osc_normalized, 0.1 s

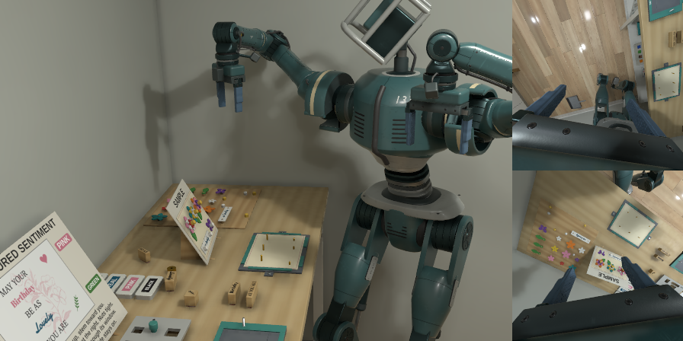R 249 -430 399, 0 0 -100, 28 96 1, 84. L 319 239 408, 0 0 -100, 0 -100 0, 110. Base. Camera 1506 762 790, -71 -62 -33, -65 76 -4

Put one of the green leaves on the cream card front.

[-0.038, -0.073, -0.084, 0.003, -0.001, -0.119, 0.13, 0.000, 0.000, 0.000, 0.000, 0.000, 0.000, -1.00, 0.000, 0.000, 0.000]
